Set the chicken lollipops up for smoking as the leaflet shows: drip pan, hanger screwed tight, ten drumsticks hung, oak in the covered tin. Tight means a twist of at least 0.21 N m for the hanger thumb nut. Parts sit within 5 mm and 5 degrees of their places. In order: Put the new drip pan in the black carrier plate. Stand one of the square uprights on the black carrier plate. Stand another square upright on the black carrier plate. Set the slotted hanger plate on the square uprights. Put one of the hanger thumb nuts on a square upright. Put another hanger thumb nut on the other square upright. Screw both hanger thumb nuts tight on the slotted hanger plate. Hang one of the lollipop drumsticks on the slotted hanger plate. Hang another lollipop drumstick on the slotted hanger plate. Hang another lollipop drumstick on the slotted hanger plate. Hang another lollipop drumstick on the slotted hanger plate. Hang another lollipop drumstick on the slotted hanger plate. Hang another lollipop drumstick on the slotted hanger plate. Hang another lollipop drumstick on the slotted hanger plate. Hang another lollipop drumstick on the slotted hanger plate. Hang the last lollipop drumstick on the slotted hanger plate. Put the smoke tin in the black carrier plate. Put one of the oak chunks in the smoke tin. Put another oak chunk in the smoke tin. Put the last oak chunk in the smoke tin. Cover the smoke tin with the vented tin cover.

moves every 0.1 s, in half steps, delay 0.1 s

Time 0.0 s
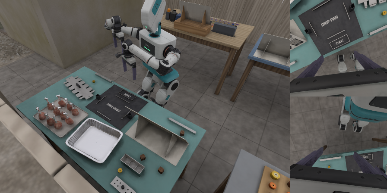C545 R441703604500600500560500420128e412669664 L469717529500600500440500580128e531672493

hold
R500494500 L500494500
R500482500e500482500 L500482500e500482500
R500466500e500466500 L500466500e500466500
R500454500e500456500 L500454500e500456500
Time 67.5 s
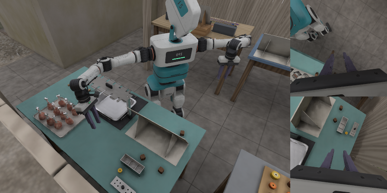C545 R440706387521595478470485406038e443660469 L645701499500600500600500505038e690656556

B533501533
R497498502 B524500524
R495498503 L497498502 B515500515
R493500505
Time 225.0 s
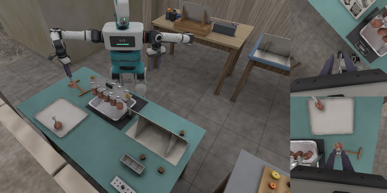C545 R357711522499600499427500569024e319657586 L520700529500600500405500468038e582656565

R603500574503494498500e502486499
R607502572e508474487
R609502565503494498500e515464470
R617502548503492498500e530450442
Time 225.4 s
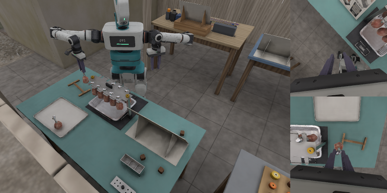C545 R380711537498600499425499566024e321651582 L520700529500600500405500468038e582656565

R623500529502494496500e551432423
R626502505502494496500e572426408
R624500479500494497500
R619500453503494498500
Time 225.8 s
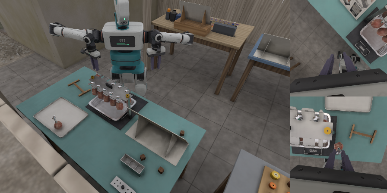C545 R403711540498600500422499562024e331639569 L520700529500600500405500468038e582656565

R613500438502494496500
R605502431500494497500
R595502433
R574502445498496497500
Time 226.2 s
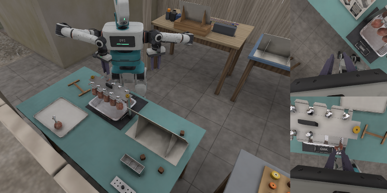C545 R428711525498600501419498559024e358632545 L520700528500600500405500468038e582656565

R552502463e549498476
R528500480500498497500e526496489
hold
hold
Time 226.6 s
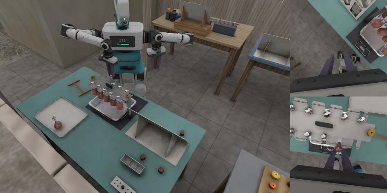C545 R435711520499600501418499558024e365631542 L520700528500600500405500468038e582656565

hold
hold
R491500480
R478498459
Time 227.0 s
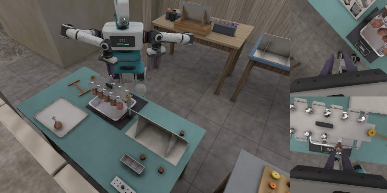C545 R435711519500600500418499557024e364631542 L520700529500600500405500468038e582656565

R468500451
R467502453
R476510466
R489518484
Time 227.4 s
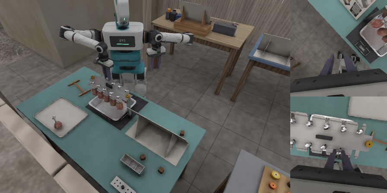C545 R428712508500600501418499558024e361635541 L520700529500600500405500468038e582656565

R497514495
hold
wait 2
R500500500500502500515
hold
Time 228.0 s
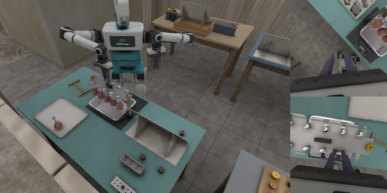C545 R427714508500600500418499558024e361636541 L520700529500600500405500468038e582656565

hold
hold
hold
hold
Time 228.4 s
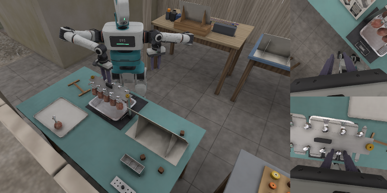C545 R427714508500600500419499558039e361636541 L520700529500600500405500468038e582656565

R500488500
R500468500
R495454496498498501500
R486448488497498502500
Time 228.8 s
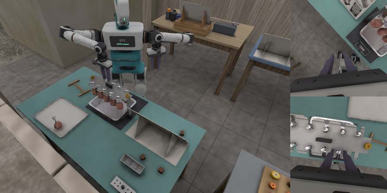C545 R427708507499600500418500558039e361634542 L520700529500600500405500468038e582656565

R462452470494498502500
R433462449491498504500
R411476436489496508500
R402488427489496508500
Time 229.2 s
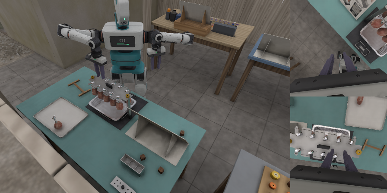C545 R416700499497600494417501556039e357632545 L520700529500600500405500468038e582656565

R400494424489496508500e470510516
R400498424487496506500e473510514
R400498424486496508500
R397500423487496509500
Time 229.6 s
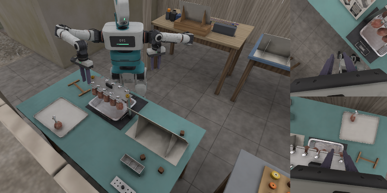C545 R394699483493599486416501554039e351635549 L520700529500600500405500468038e582656565

R397500423487496509500
R400500424486496508500
R400502424486496508500
R400504424486496508500
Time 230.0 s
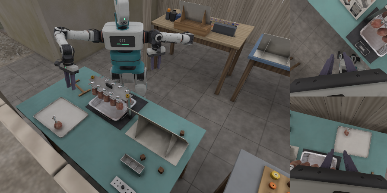C545 R372698466488596477414501551039e347639549 L520700529500600500405500468038e582656565

R403516424487496509500
R407536426487496509500
R420560434484496509500
R433584447484496509500e491540491
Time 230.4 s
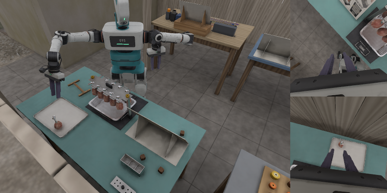C545 R349706449483593466412501548039e347647545 L520700528500600500405500468038e582656565

R452598460489496508500
R472606474489496505500
R487596485491498504500
R494572492
